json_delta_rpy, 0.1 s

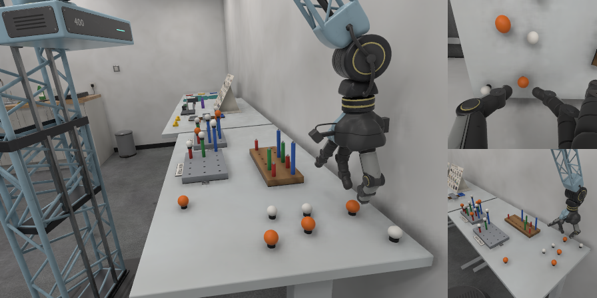R 832 -164 74, 6 2 -100, -21 98 1, 39, tips 0 -32 176, 30 124 157, 0 30 178, -30 125 157. Camera 635 -721 364, -16 93 -32, 99 14 -8

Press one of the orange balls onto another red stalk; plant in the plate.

{"arm": {"position": {"x": -0.2, "y": 0.2, "z": -0.5}}}
